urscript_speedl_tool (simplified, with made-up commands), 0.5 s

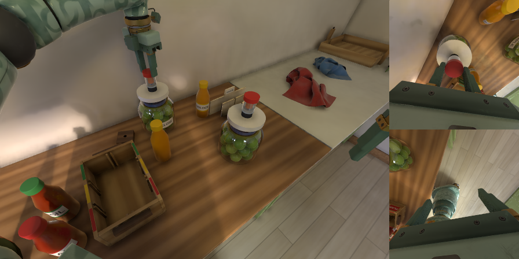R 334 234 152, 0 100 0, 94 0 -34, 110. L -152 264 529, 0 100 0, 80 0 -61, 42. Base. Head 20 46. Camera 512, 0 72 70, 100 0 0

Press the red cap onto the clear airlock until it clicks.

right: speedl(in_tool([-0.001, 0.000, 0.000, 0.00, 0.00, 0.00]), a=5)
right: rq_move(0)
left: speedl(in_tool([0.000, 0.000, 0.035, 0.00, 0.00, 0.00]), a=5)
left: rq_move(181)
set_base([0.000, 0.000, 0.000])
set_head([0.00, 0.00])
